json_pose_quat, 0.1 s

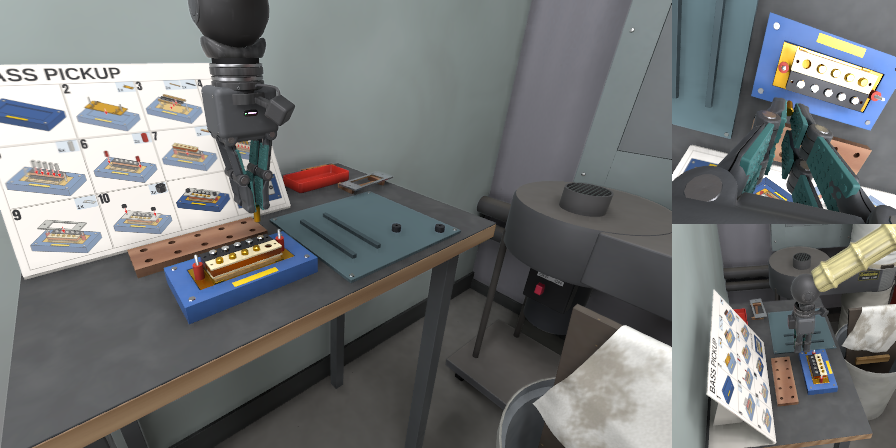R 837 -359 92, 1 -1 -100, 25 97 0, 8. Camera 455 -71 274, 55 -71 -44, -79 -62 1
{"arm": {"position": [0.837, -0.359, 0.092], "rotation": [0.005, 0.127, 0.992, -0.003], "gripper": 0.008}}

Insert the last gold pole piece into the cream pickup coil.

{"arm": {"position": [0.804, -0.343, 0.088], "rotation": [0.001, 0.127, 0.992, -0.004], "gripper": 0.000}}
